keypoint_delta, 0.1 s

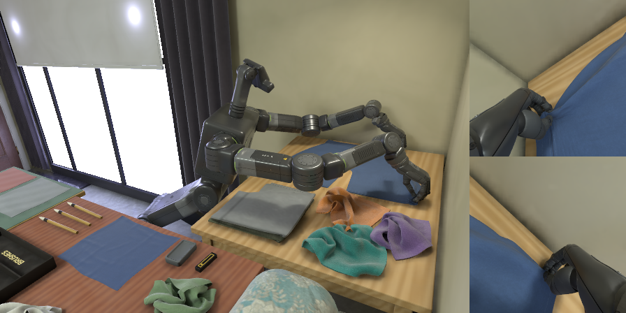R 585 618 983, 2 100 0, 92 -2 -40, 0, tips 15 50 120, 21 60 126, 4 56 125, -12 50 122, -27 52 109. L 689 617 1364, 3 100 -1, -92 3 40, 0, tips 16 -49 120, 24 -59 126, 4 -58 125, -12 -52 122, -28 -54 109. Base. Camera 1413, -3 40 92, 100 7 0

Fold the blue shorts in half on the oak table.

R494482503504501497504500497t505527482i499474488m501489495r500501500l500501500 L499494501501500500501500500t504472482i495525488m501513494r500501500l500500500 B500500500
